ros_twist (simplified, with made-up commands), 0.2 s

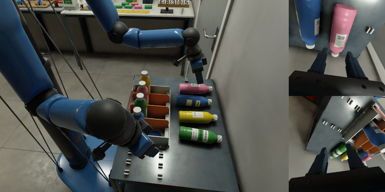R 414 -291 1054, 31 31 -90, -69 72 0, 46. L 621 154 964, 34 1 -94, -5 100 -1, 46. Base. Camera 442 -555 1517, -9 71 -70, 99 12 -2

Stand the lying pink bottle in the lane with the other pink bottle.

right_twist: {linear: {x: 0.005, y: -0.032, z: 0.001}, angular: {x: -0.01, y: 0.00, z: -0.08}}
right_gripper: {position: 0.046}
left_twist: {linear: {x: 0.000, y: 0.000, z: 0.000}, angular: {x: 0.00, y: 0.00, z: 0.00}}
left_gripper: {position: 0.046}
cmd_vel: {linear: {x: 0.000, y: 0.000}, angular: {z: 0.00}}
